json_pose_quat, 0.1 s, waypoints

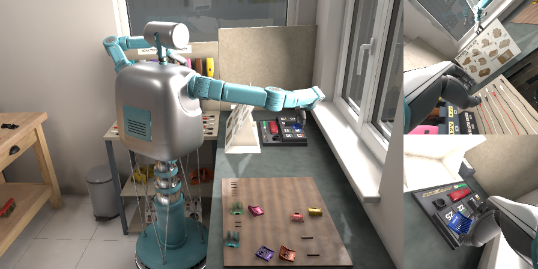R 527 -516 131, 1 1 -100, 70 71 1, 28, tips 15 17 124, 15 74 125, 6 45 63. L 373 159 352, 0 0 -100, -58 82 0, 30, tips 15 -24 125, 21 -69 125, 4 -69 125. Base. Camera -1070 -1075 878, 71 55 -44, 59 -81 -5
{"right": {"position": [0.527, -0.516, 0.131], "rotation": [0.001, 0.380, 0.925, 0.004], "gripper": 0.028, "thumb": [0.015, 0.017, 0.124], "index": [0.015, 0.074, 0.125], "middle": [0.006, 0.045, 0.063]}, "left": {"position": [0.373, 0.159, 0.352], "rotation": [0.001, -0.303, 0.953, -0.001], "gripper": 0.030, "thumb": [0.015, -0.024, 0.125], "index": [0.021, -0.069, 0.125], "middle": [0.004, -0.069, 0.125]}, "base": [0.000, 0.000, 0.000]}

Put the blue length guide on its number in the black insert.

{"right": {"position": [0.526, -0.515, 0.132], "rotation": [0.003, 0.381, 0.925, 0.004], "gripper": 0.012, "thumb": [0.016, 0.025, 0.123], "index": [0.016, 0.066, 0.124], "middle": [0.006, 0.045, 0.062]}, "left": {"position": [0.372, 0.160, 0.353], "rotation": [0.000, -0.299, 0.954, -0.001]}, "base": [0.029, 0.012, 0.066]}
